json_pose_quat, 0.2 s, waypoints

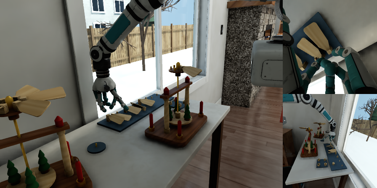R 739 30 82, 0 0 -100, 99 -16 0, 90, tips 0 -124 123, 20 -6 147, -8 -10 124, 13 -17 93, -19 -6 147. Base. Camera 178 709 423, 46 -83 -31, -88 -47 -5
{"arm": {"position": [0.739, 0.030, 0.082], "rotation": [0.001, -0.760, -0.649, 0.001], "gripper": 0.090, "thumb": [0.000, -0.124, 0.123], "index": [0.020, -0.006, 0.147], "middle": [-0.008, -0.010, 0.124], "ring": [0.013, -0.017, 0.093], "little": [-0.019, -0.006, 0.147]}, "base": [0.000, 0.000, 0.000]}

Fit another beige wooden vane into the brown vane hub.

{"arm": {"position": [0.738, 0.030, 0.058], "rotation": [0.008, -0.763, -0.646, 0.002]}}
